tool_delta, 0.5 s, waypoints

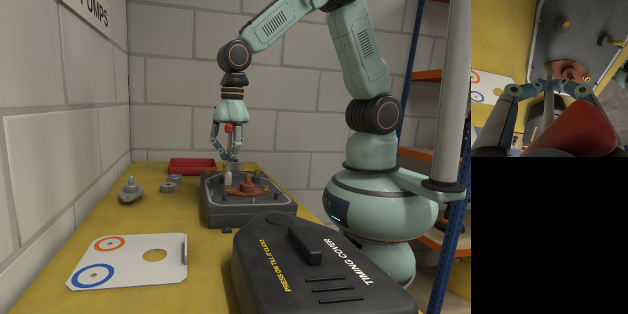R -9 144 696, 0 100 0, 100 0 -7, 6, tips 0 -11 146, 10 5 146, -10 4 145. Base. Camera 1161, 1 21 98, 100 -5 0

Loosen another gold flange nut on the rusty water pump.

R500500497501500608499t497517490i479486483m519489487 B500500500
